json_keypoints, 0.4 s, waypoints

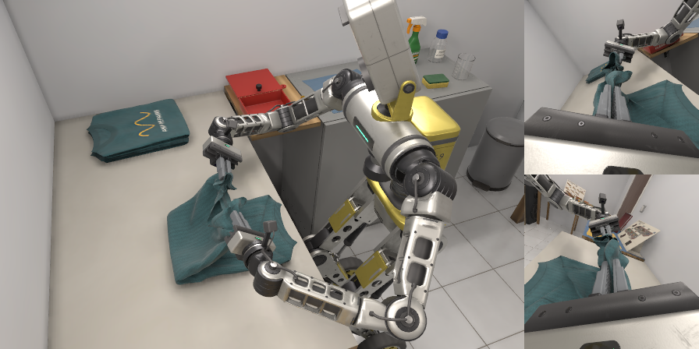R 476 -70 956, 12 99 -8, 77 -5 64, 7. L 475 85 956, 13 -99 -7, -76 -6 -64, 5. Base. Camera 585 779 1748, -18 -71 -68, -97 25 -1
{"right": {"points": [461.4, -189.0, 964.9, 465.8, -69.6, 947.1, 486.7, -70.9, 964.5]}, "left": {"points": [459.2, 204.0, 965.2, 465.9, 84.7, 948.4, 484.8, 86.1, 964.3]}, "base": [0.0, 0.0, 0.000]}

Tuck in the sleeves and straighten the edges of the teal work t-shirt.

{"right": {"points": [425.8, -189.7, 933.0, 415.0, -73.5, 901.7, 428.1, -69.1, 926.2]}, "left": {"points": [423.6, 204.2, 934.0, 415.1, 87.5, 905.1, 425.6, 84.0, 924.6]}, "base": [0.1, 0.0, 0.000]}
